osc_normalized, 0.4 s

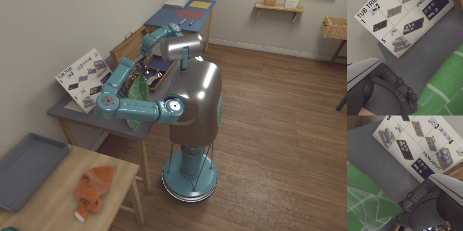R 420 -140 1048, -24 0 -97, 97 0 -24, 0, tips 14 40 125, 24 49 125, 6 50 126. L 419 114 1048, -24 0 -97, -97 0 24, 0, tips 14 -34 124, 24 -45 124, 6 -48 126. Base. Camera -146 954 1824, 22 -69 -69, -95 -31 1

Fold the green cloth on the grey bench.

[0.436, -0.002, -0.391, 0.004, -0.053, 0.000, 1.00, 0.000, 0.000, 0.000, 0.000, 0.000, 0.000, 0.000, 0.000, 0.000, 0.431, 0.002, -0.396, 0.002, -0.047, -0.001, 1.00, 0.000, 0.000, 0.000, 0.000, 0.000, 0.000, 0.000, 0.000, 0.000, 0.000, 0.000, 0.000]
